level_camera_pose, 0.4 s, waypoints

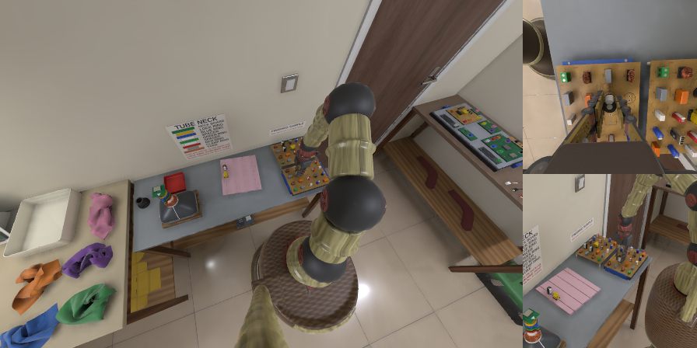R 227 935 528, -1 100 0, -32 0 95, 22. Camera 1002, 0 88 48, 100 0 0
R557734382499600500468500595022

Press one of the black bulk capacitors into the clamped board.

R557736382499600500468500595000
